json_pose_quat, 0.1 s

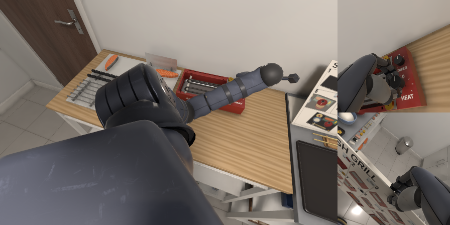R 418 -376 333, -16 14 -98, 73 -65 -21, 0, tips 15 38 124, 21 53 125, 4 50 126, -12 46 122, -27 50 109. L 545 417 114, 0 0 -100, -37 -93 0, 24, tips 15 -28 124, 24 -67 125, 6 -67 125, -10 -43 56, -22 -42 51. Base. Head 73 56. Camera 73 66 646, 17 53 -83, 95 -30 0
{"right": {"position": [0.418, -0.376, 0.333], "rotation": [0.095, -0.908, -0.406, 0.044], "gripper": 0.000, "thumb": [0.015, 0.038, 0.124], "index": [0.021, 0.053, 0.125], "middle": [0.004, 0.050, 0.126], "ring": [-0.012, 0.046, 0.122], "little": [-0.027, 0.050, 0.109]}, "left": {"position": [0.545, 0.417, 0.114], "rotation": [0.002, -0.983, 0.186, 0.002], "gripper": 0.024, "thumb": [0.015, -0.028, 0.124], "index": [0.024, -0.067, 0.125], "middle": [0.006, -0.067, 0.125], "ring": [-0.010, -0.043, 0.056], "little": [-0.022, -0.042, 0.051]}, "base": [0.000, 0.000, 0.000], "head": [1.265, 0.978]}

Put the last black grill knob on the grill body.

{"right": {"position": [0.416, -0.375, 0.335], "thumb": [0.013, 0.054, 0.118], "index": [0.020, 0.043, 0.121], "middle": [0.004, 0.045, 0.123], "ring": [-0.012, 0.044, 0.120], "little": [-0.027, 0.049, 0.109]}, "left": {"position": [0.545, 0.417, 0.106], "rotation": [0.002, -0.982, 0.187, -0.001], "gripper": 0.009, "thumb": [0.017, -0.047, 0.118], "index": [0.023, -0.057, 0.122], "middle": [0.006, -0.057, 0.121], "little": [-0.021, -0.042, 0.051]}}
